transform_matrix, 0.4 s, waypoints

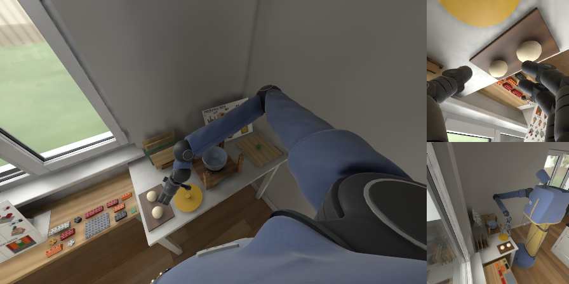R 538 58 160, 28 37 -89, -81 59 -1, 71, tips 0 -50 177, 15 44 178, -15 44 178. Base. Head -23 47. Camera 130 -37 915, 62 -27 -74, -40 -92 0
matrix: -0.520 -0.808 0.276 0.538 -0.718 0.589 0.370 0.058 -0.462 -0.006 -0.887 0.160; gripper: 0.071; thumb: 0.000 -0.050 0.177; index: 0.015 0.044 0.178; middle: -0.015 0.044 0.178
base: 0.000 0.000 0.000
head: -0.406 0.822

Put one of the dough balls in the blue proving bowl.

matrix: -0.513 -0.816 0.267 0.505 -0.726 0.578 0.373 0.143 -0.459 -0.003 -0.889 0.113; gripper: 0.077; thumb: 0.000 -0.051 0.177; index: 0.015 0.049 0.178; middle: -0.015 0.049 0.178
head: -0.403 0.820
